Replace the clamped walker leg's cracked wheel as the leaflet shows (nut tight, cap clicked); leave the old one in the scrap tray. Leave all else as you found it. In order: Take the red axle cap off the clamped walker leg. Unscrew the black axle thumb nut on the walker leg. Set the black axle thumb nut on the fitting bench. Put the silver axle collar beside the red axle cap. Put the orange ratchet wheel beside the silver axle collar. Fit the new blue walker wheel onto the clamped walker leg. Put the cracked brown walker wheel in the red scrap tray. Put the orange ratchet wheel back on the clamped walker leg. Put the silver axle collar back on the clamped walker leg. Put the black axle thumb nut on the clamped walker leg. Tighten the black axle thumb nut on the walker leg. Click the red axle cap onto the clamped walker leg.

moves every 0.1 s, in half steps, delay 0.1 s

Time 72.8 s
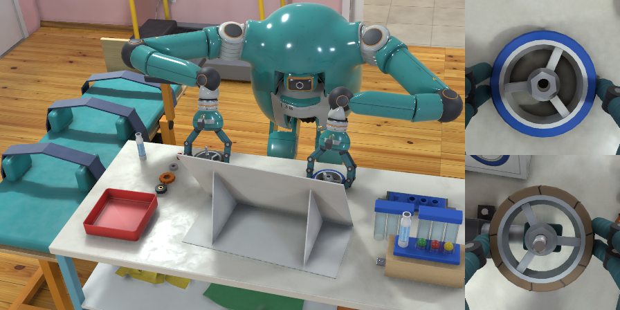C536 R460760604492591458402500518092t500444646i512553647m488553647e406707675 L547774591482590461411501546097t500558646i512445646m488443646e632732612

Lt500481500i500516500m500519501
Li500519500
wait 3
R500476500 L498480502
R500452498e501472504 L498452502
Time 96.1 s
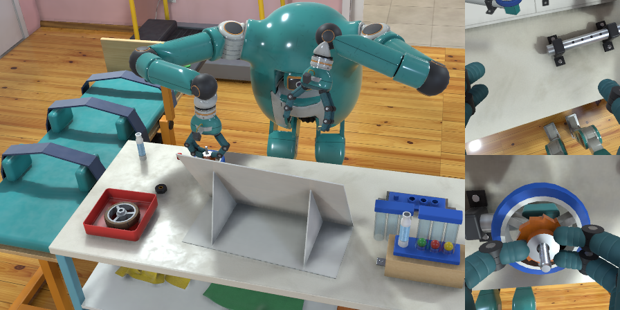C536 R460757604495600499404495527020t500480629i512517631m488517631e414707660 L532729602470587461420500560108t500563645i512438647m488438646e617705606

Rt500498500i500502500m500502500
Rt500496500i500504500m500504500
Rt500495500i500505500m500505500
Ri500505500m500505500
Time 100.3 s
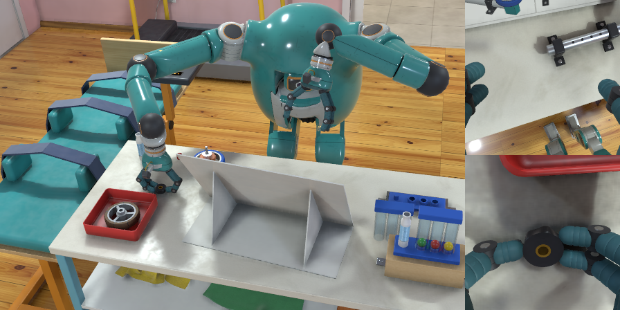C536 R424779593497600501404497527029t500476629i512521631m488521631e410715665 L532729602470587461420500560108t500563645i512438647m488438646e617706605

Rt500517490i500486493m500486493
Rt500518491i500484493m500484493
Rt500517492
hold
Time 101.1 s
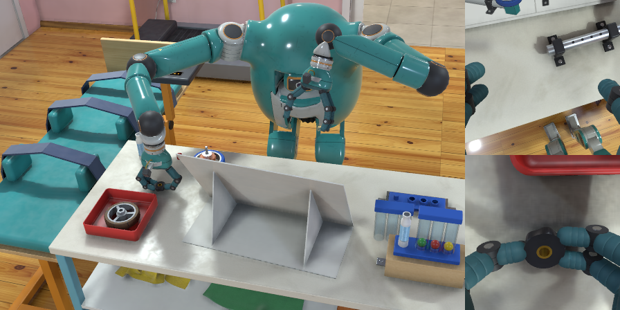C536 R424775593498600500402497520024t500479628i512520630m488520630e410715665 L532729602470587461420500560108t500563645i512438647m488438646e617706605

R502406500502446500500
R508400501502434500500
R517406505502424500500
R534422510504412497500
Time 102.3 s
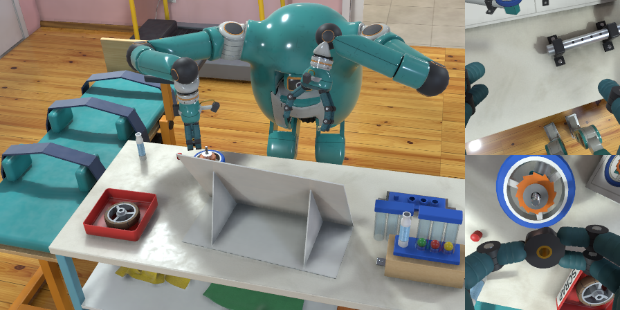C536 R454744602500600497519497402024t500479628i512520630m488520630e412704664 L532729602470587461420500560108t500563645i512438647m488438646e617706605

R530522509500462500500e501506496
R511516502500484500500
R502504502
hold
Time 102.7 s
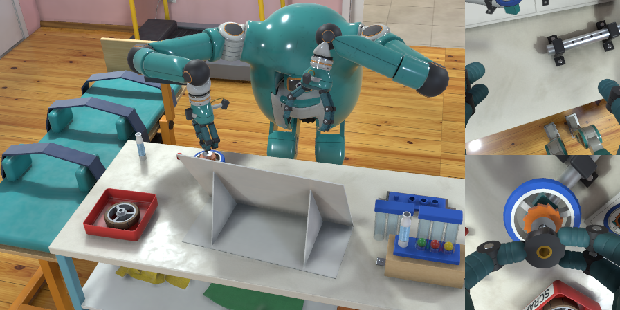C536 R460747604501600497544496410024t500479628i512520630m488520630e413705662 L532729602470587461420500560108t500563645i512438647m488438646e616706605

R500500500
R500502498
R500508498
R500516498500500498500
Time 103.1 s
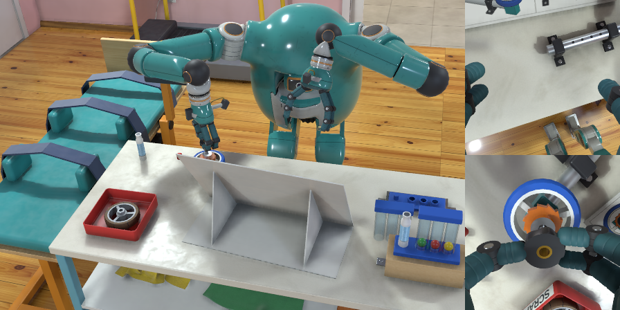C536 R460748604501600497544496410024t500479628i512520630m488520630e413705662 L532729602470587461420500560108t500563645i512438647m488438646e616706605

R500520498500500500500
R500520498502500502500
R502522500505500503500
R500520500505500503500
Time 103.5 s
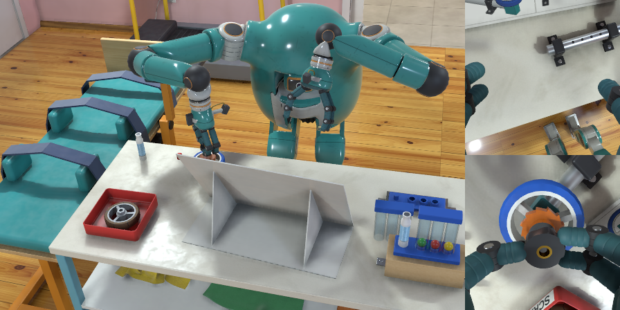C536 R460752603501600498544498410024t500479628i512520630m488520630e413707662 L532729602470587461420500560108t500563645i512438647m488438646e616706605

R500512500
R500504500502500500500
hold
hold
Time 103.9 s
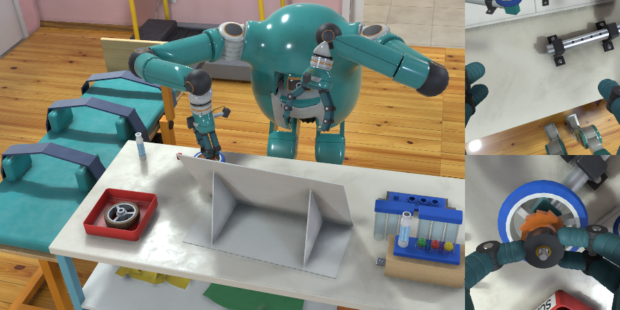C536 R460754604500600500544500410024t500478628i512519630m488519630e413708661 L532729602470587461420500560108t500563645i512438647m488438646e616706605

R500500498500548502500
R502498498500596502500
R502496498500612500500e502490500
R502498498498616500500
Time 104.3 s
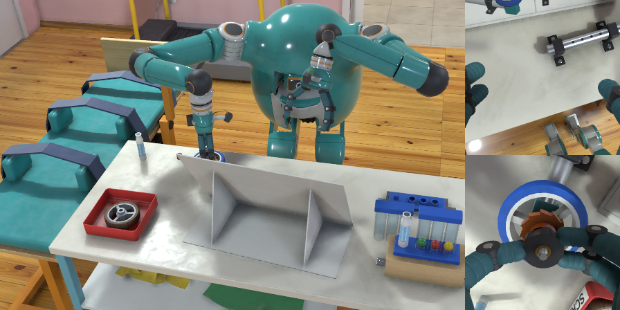C536 R460754604500600500499500400024t500478629i512519630m488519630e414708660 L532729602470587461420500560108t500563645i512438647m488438646e616706605

R502498498498616500500
R502498498500614500500
R502498498500616500500e502488500
R502498498498616500500
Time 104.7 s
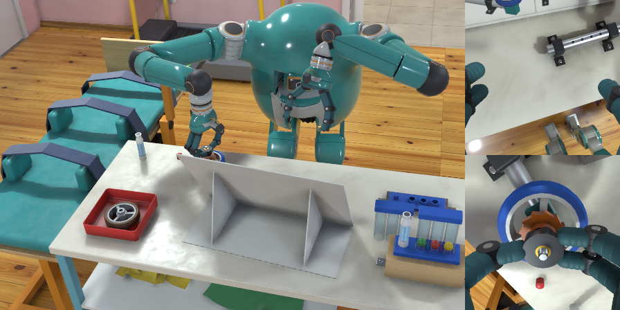C536 R460754604500600501423500437024t500478629i512519630m488519630e414707661 L532729602470587461420500560108t500563645i512438647m488438646e617706605

R500498498498614500500
R500498498500614500500
R500498498500616500500
R500498498498616502500
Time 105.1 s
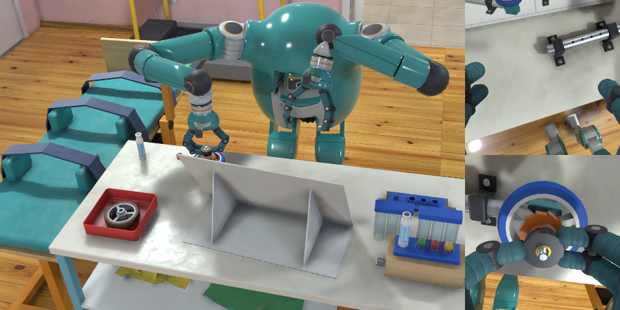C536 R460754603500600500402500519024t500478629i512519630m488519630e414705661 L532729602470587461420500560108t500563645i512438647m488438646e617706605

R500498498498614502500e502488500
R500498498500614500500
R500498498500616500500
R500498498498616500500
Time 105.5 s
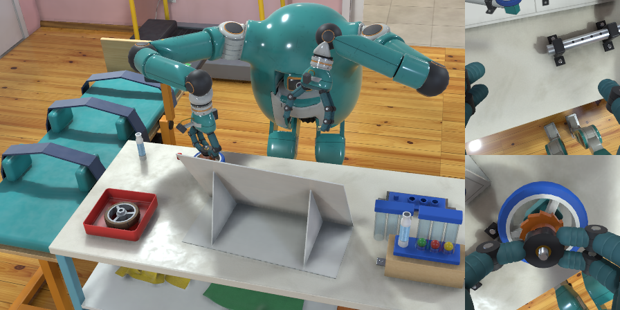C536 R460754603500600500451500587024t500478629i512519630m488519630e414703661 L532729602470587461420500560108t500563645i512438647m488438646e617706605

R500498498498614500500
R500498500500614500500e500490502
R500498500500616500500
R500498500500614502500
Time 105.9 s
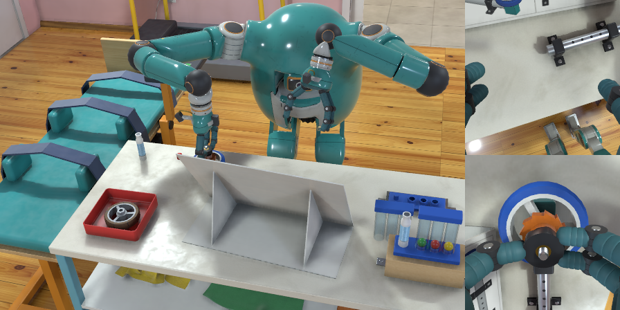C536 R460754603500600500536500593024t500478629i512520630m488519630e414702662 L532729602470587461420500560108t500563645i512438647m488438646e616706605

R500498500500614502500
R500498500498616500500e500490502
R500498500498616500500
R500498500500614500500t500514493i500488495m500488495
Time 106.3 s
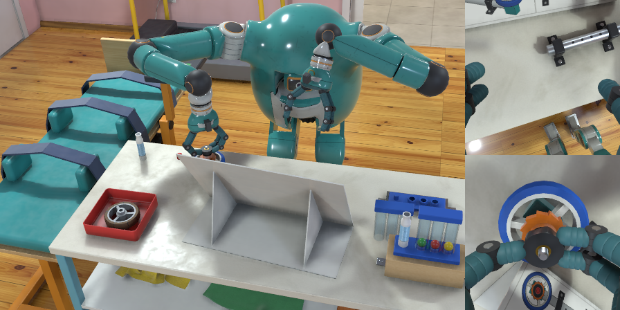C536 R460754603500600500595500532024t500478629i512520630m488519630e414701662 L532729602470587461420500560108t500563645i512438647m488438646e616706605

R500498500500614500500t500505498i500496499m500496499
R500498500498608502500t500499500i500501500m500501500e500488500
R500500500500566502500t500498500i500502500m500502500
R500500500500522500500t500497499i500503499m500503499
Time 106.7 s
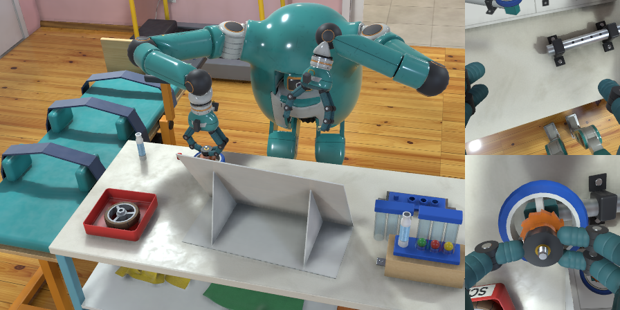C536 R460754603500600500589500454028t500476630i512521631m488521631e414699662 L532729602470587461420500560108t500563645i512438647m488438646e617706605

Rt500497500i500504500m500504500
R500500500t500497500m500503500
Rt500499500m500503500
R500500500500492500500
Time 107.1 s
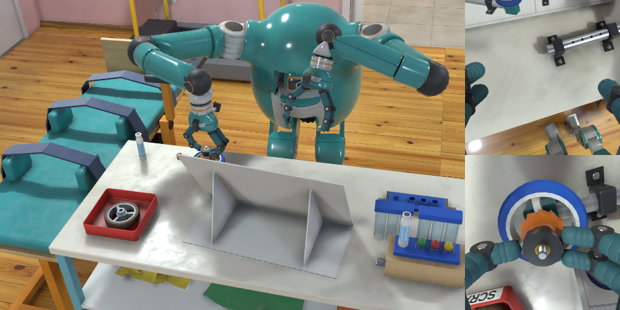C536 R460754603500600500587500451035t500473630i512524630m488524630e414699662 L532729602470587461420500560108t500563645i512438647m488438646e617706605

R500500500500450500500i500501500
R500502500502406500500
R500502500502386500500
R500500500500384500500e498502500
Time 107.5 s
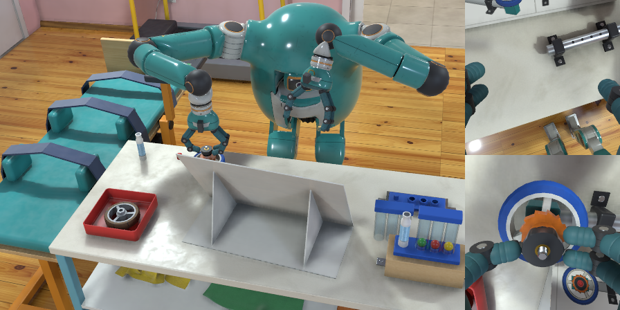C536 R460754603500600500600500497036t500473629i512525631m488525630e414700662 L532729602470587461420500560108t500563645i512438647m488438646e617706605

R500498500500384500500
R500498500502382500500
R500500500502382500500
R500502500500382500500
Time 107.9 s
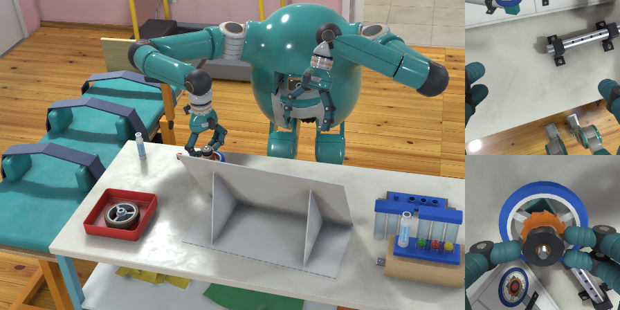C536 R460754603500600500565500576036t500473629i512525631m488526630e414701662 L532729602470587461420500560108t500563645i512438647m488438646e616706605

R502500500500382498500e500500500
R502500500502382500500
R500500500500382500500
R500500500500382500500
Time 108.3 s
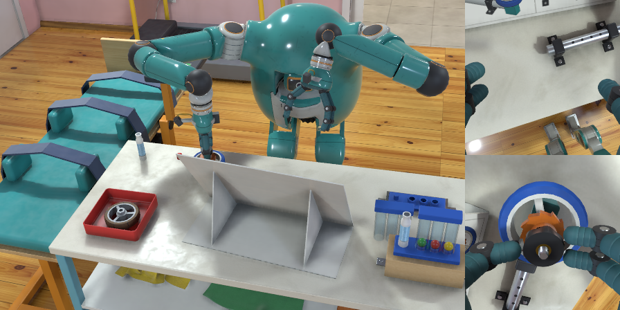C536 R460754603500600500481500598036t500473629i512525631m488526630e414702661 L532729602470587461420500560108t500563645i512438647m488438646e616706605

R500500500502384500500
R500500500502384500500
R500500500500382498500e500502500
R500500502500382498500
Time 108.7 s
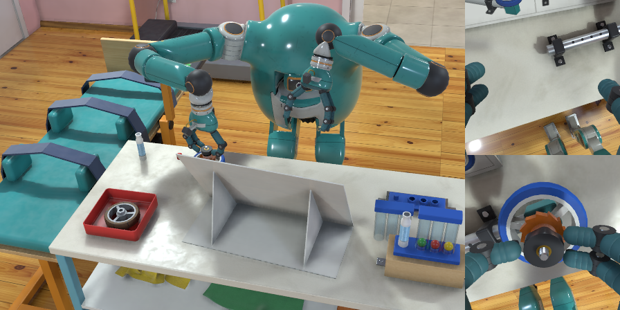C536 R460754603500600500412500547036t500473629i512525631m488526630e414705661 L532729602470587461420500560108t500563645i512438647m488438646e616706605

R500500502500382500500
R500502500502382500500
R500500500502382500500
R500500500500384500500e500500500
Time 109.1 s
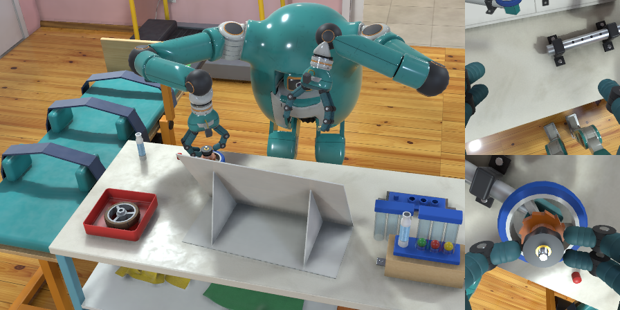C536 R460754603500600501408500460036t500473629i512525631m488526630e414706661 L532729602470587461420500560108t500563645i512438647m488438646e617706605

R500500500500384500500
R500498500500382500500t500505500i500496500m500496500
R500500500502382498500t500506500i500495500
R500500500502398500500i500495500m500495500
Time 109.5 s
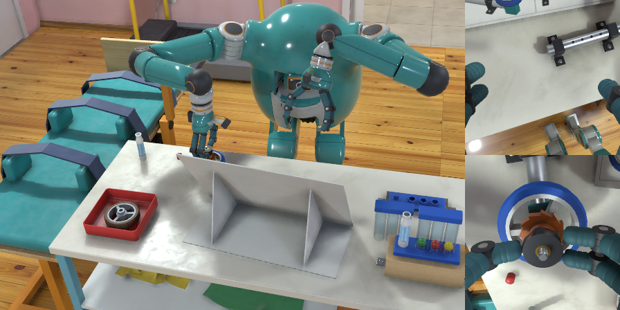C536 R460754603500600500474500403032t500475629i512524631m488524630e414707661 L532729602470587461420500560108t500563645i512438647m488438646e617706605

R498500500500482500500t500498500i500495500m500495500
R500500498500570500500t500502498i500498499m500498499e500490502
R500502500500610500500t500510494i500492496m500492496
R500502500498618500500t500518490i500488493m500487493
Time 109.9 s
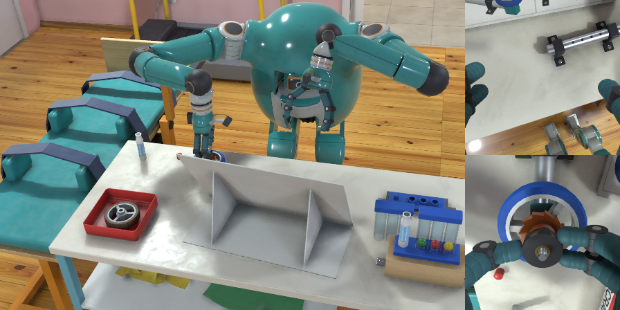C536 R460754603500600500468500405028t500475629i512520631m488521630e414707661 L532729602470587461420500560108t500563645i512438647m488438646e617706605

R500500500498618500500t500519490i500486493m500486493
R500498500500618500500t500519490i500485493m500484493
R500498500500618500500i500484493e502488500
R500498500500618502500
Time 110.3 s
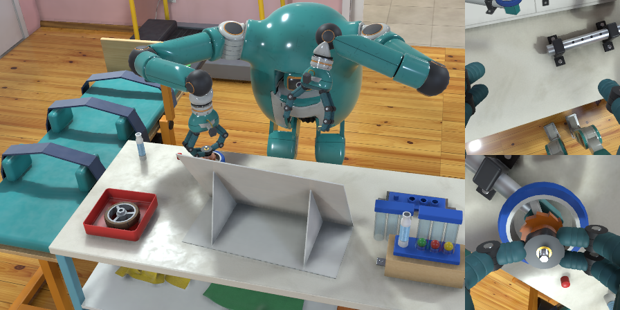C536 R460754603500600500406500466025t500479628i512520630m488521630e414706661 L532729602470587461420500560108t500563645i512438647m488438646e617705605

R498498500498618500500
R500498500498618500500
R500500500500618500500
R500500502500618500500t500517491i500485493m500485493e500488502
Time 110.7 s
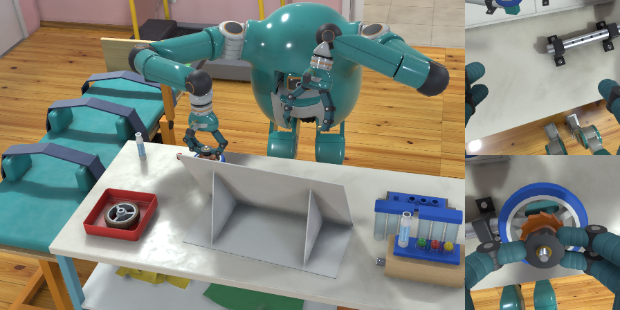C536 R460754603500600500415500552025t500479629i512519630m488520630e414705661 L532729602470587461420500560108t500563645i512438647m488438646e617706605

R500500502500618500500
R500500502500618500500t500516492i500486493
R500500502498618502500m500486493
R502500502498618502500
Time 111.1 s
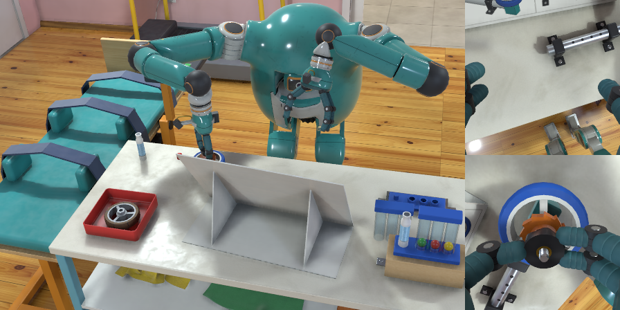C536 R460754603500600500488500599025t500478629i512519630m488520630e414703661 L532729602470587461420500560108t500563645i512438647m488438646e616706605

R502500500500618500500
R502500500500618500500e500490502
R502500500498618500500
R502500500498618500500
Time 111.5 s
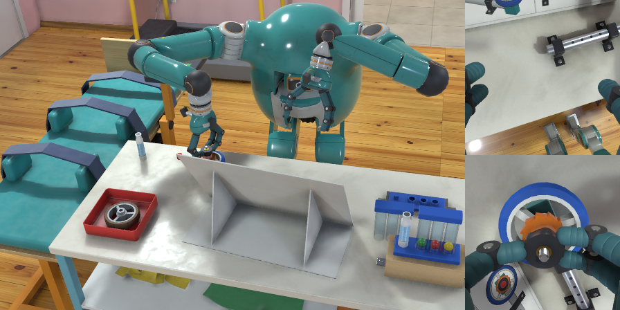C536 R460754603500600500570500571025t500478629i512519630m488520630e414702662 L532729602470587461420500560108t500563645i512438647m488438646e616706605

R502500500500616500500
R502500500500616502500t500512494i500490495m500489495
R502500500500618502500t500504499i500496499m500496499e502488498
R502500498498610500500t500499500i500501500m500501500
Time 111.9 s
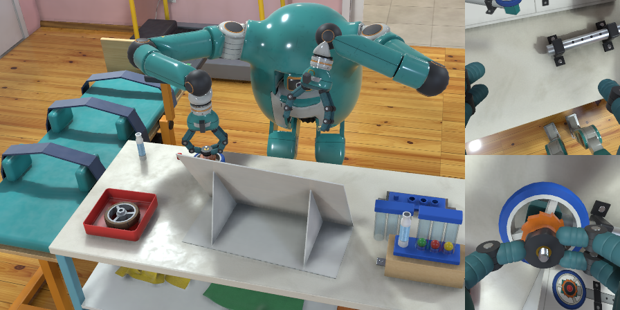C536 R460754604500600500600500490025t500478629i512519630m488520630e414701662 L532729602470587461420500560108t500563645i512438647m488438646e617706605

R502500498498568500500t500498500i500502500m500502500
R500500498500524500500t500498499i500503500m500503500
Rt500497500i500504500m500504500
Rt500498500m500503500
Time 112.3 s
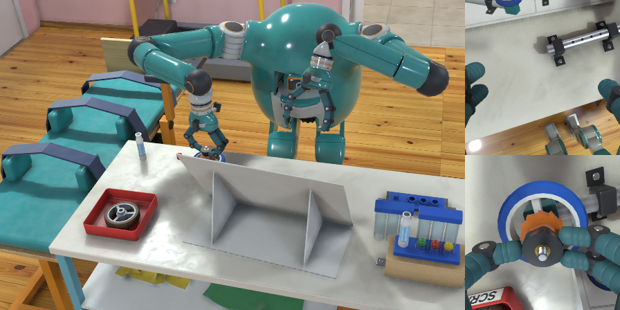C536 R460754603500600500587500450031t500475629i512522631m488523630e414699662 L532729602470587461420500560108t500563645i512438647m488438646e617706605

Rt500498500
R500500500500492500500t500500499i500502500
R500502500500450500500t500501500
R500502500500406500500t500500501
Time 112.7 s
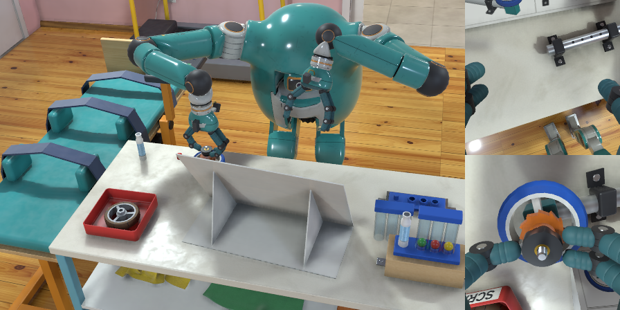C536 R460754603500600500590500457035t500473629i512525631m488525630e414699662 L532729602470587461420500560108t500563645i512438647m488438646e616706605

R500500500502386500500t500500501
R500500500502382500500e502500498
R500500500500382500500
R500500500500382500500
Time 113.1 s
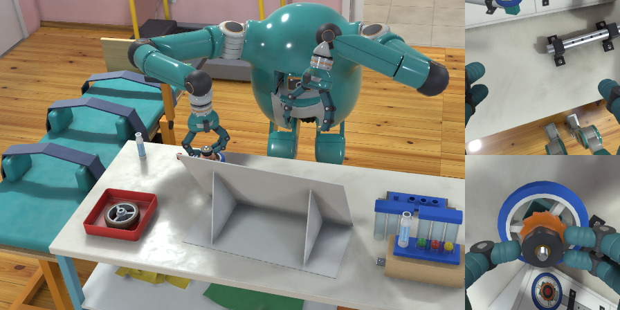C536 R460754603500600500592500540035t500473630i512525631m488525630e414701662 L532728602470587461420500560108t500563645i512438647m488438646e617706605

R500502500502382500500
R500498498502384500500
R502500498500382500500
R502500500500382500500
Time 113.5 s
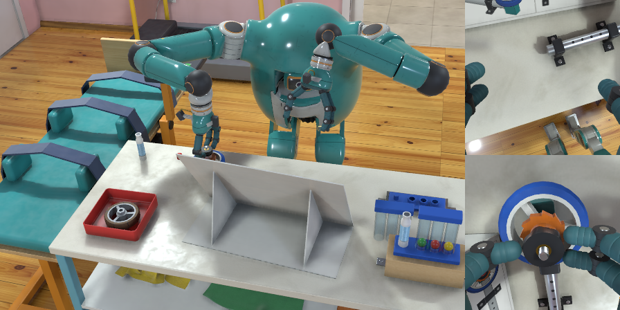C536 R460754603500600500526500597035t500473630i512526631m488525630e414702661 L532729602470587461420500560108t500563645i512438647m488438646e617706605

R500500502502382500500e500498500
R500500502502382500500
R500500500500384498500
R500500500500384498500
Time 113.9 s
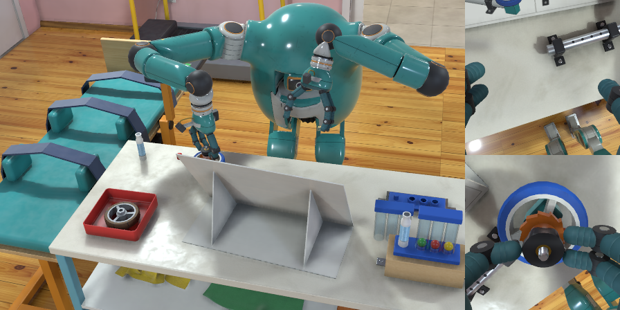C536 R460754603500600500440500580035t500473630i512526631m488525630e414703661 L532729602470587461420500560108t500563645i512438647m488438646e617706605

R500500500502382500500
R502500500502382500500
R500500500500382500500
R498500500500382500500e498500502
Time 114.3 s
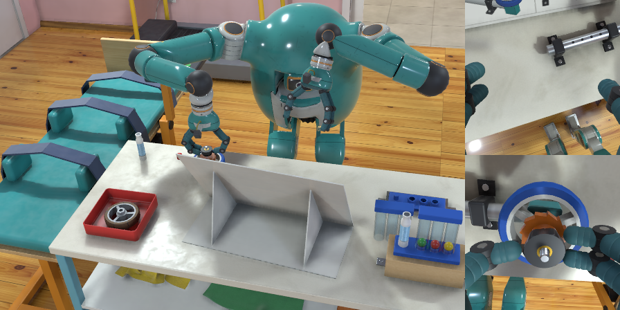C536 R461754603500600500400500504035t500473630i512526631m488525630e414705661 L532729602470587461420500560108t500563645i512438647m488438646e617706605

R500500500502384500500
R500500500502382498500
R500500500500382498500
R498500500500382500500t500505500i500496500m500496500
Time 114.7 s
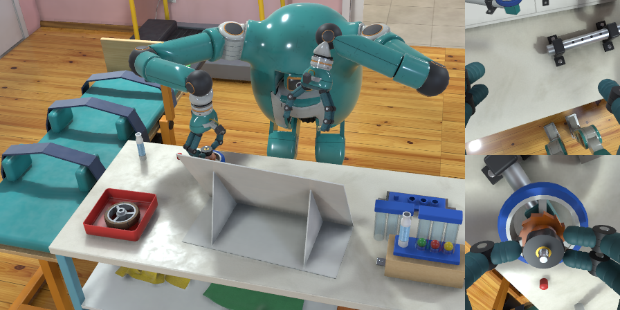C536 R460754603500600500435500424035t500473630i512526631m488525630e414706661 L532729602470587461420500560108t500563645i512438647m488438646e617706605

R500500500500382500500i500495500m500495500e500500500
R500500500502400500500t500505500i500495500
R498500500500482500500t500499500i500495500m500498500
R498502500500570500500t500503498i500497499m500497499
